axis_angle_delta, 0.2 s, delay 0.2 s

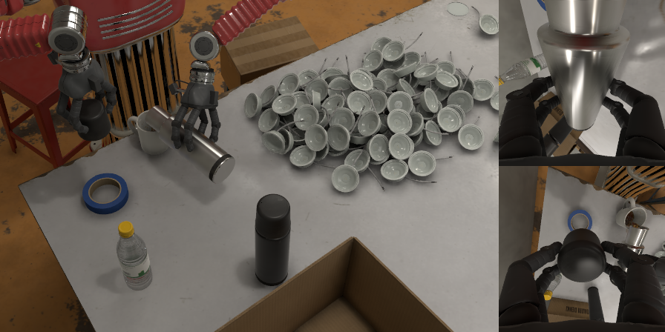R 421 -259 305, -1 0 -100, -34 94 0, 56, tips 19 -36 146, 18 36 146, -18 36 146, -18 -36 146. L 483 -46 135, 47 -45 -76, -24 76 -60, 65, tips 19 40 146, 18 -41 146, -18 -41 146, -18 40 146. Camera 1494 -514 1402, -54 33 -78, 54 84 -1

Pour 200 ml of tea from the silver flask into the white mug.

right position: 0.0 0.0 0.0; rotation: 0.58 0.34 0.74 0.1; gripper: 4.1; thumb: -0.1 3.4 -1.2; index: 0.3 -4.8 -2.1; middle: 0.3 -4.7 -2.0; ring: 0.3 4.7 -2.0
left position: -0.1 0.0 0.2; rotation: -0.89 -0.27 0.37 0.1; gripper: 5.1; thumb: 0.0 -3.5 -1.1; index: 0.0 4.9 -1.8; middle: 0.0 5.0 -1.8; ring: 0.0 -4.9 -1.9
